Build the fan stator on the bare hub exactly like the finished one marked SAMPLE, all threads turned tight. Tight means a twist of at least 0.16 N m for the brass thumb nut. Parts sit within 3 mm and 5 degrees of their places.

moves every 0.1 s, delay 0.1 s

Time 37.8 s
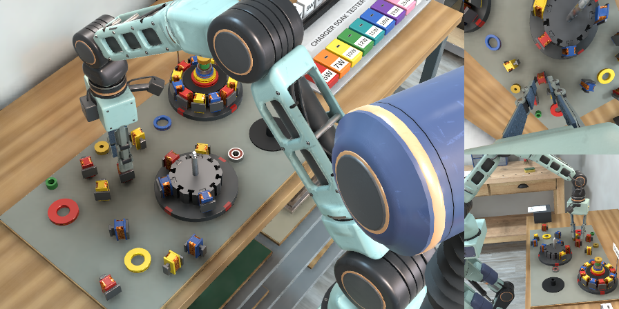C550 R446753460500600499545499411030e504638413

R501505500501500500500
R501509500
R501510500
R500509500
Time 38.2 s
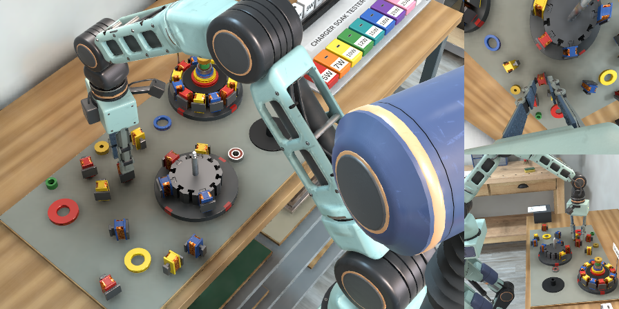C550 R446755460500600500545500411030e504639413

R500506500
R500503500
R500501500
R500500500501500500470
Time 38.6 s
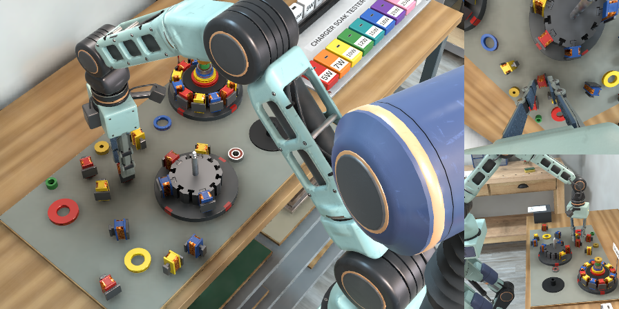C550 R446758461500600500545500411030e503640413

R500500500
hold
hold
hold
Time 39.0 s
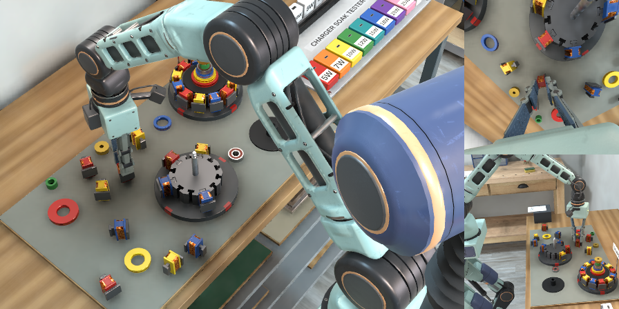C550 R446758461500600501545501411020e503640413

hold
hold
hold
R501491500500498500500
R504481500500494500500
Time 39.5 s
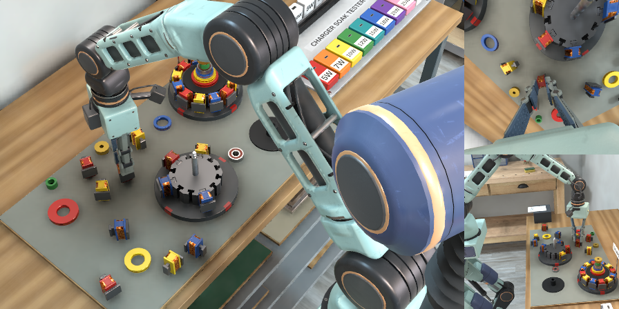C550 R446757461500600501545501411019e503640413

R512466501500485500500
R520457502499476500500
R528463503499467499500
R532478504500461499500e530485500
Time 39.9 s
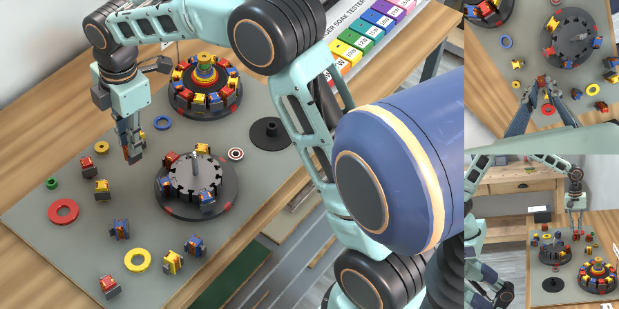C550 R452742461499600501568501426019e511633410

R534491504500457499500
R535497504499456500500
R535500503499455500500
R534500504500456499500
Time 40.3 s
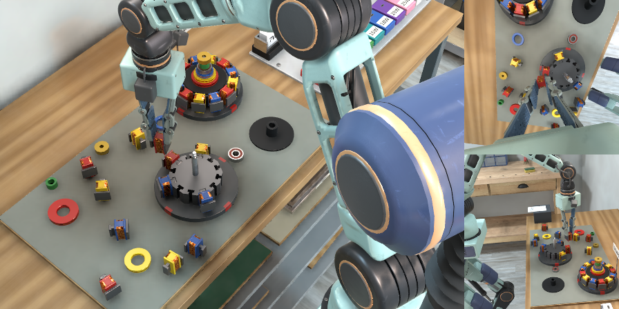C550 R467739463499600500598501481019e523627410

R534500504500456499500
R534500503500456499500
R532500503500458500500
R529501503500462500500
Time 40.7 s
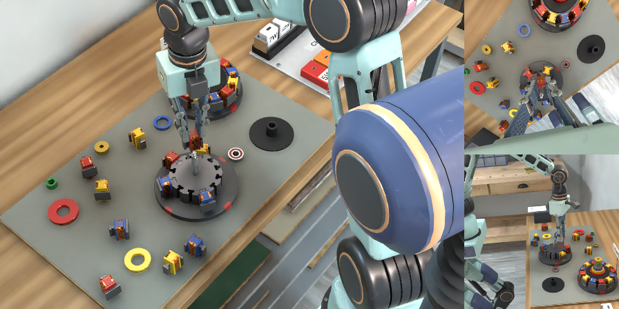C550 R482739464500600500589500545019e533624409

R522507503500472499500
R515514502500481499500
R507515501500490499500e505504509
R503512500500496500500e503504508
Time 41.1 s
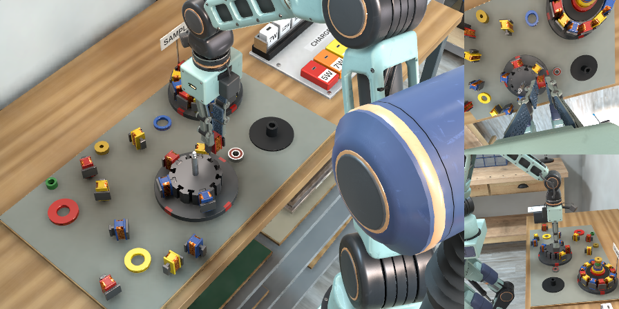C550 R490743465501600500566500575019e538624410

R501506500
R500502499
hold
hold
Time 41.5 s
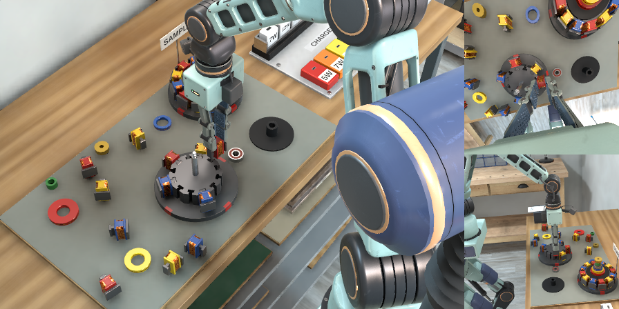C550 R491745465500600500565500576019e539624412

hold
R500500501499500500500
R500502501498500501500
R500504501498500502500
R500505501
R500505500
